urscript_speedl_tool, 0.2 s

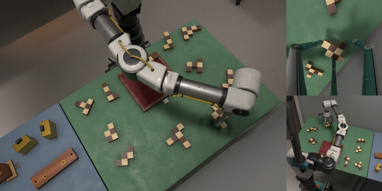R 275 902 289, 0 100 0, 57 0 -82, 85, tips 0 -50 199, 42 23 199, -43 23 199. Base. Camera 961, -6 92 39, 100 7 0

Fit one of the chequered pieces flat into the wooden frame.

speedl(in_tool([-0.072, -0.149, -0.003, 0.00, 0.00, 0.60]), a=5)
rq_move(153)
set_thumb([0.000, 0.000, 0.000])
set_index([0.000, 0.000, 0.000])
set_middle([0.000, 0.000, 0.000])
set_base([0.000, 0.000, 0.00])
